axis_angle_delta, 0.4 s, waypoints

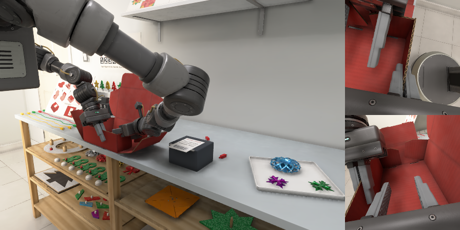R 524 -26 866, 13 95 -29, 99 -13 2, 45. L 451 -6 847, -7 -55 -84, -99 12 1, 3. Base. Camera -158 -708 1149, 83 51 -22, 53 -85 1

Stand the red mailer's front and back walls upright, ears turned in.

right position: -0.3 0.1 0.0; rotation: 0.19 0.97 -0.17 12.3; gripper: 3.7
left position: 0.0 0.0 0.0; rotation: 0.17 0.98 -0.12 0.7; gripper: 0.1
base: 0.0 0.0 0.0
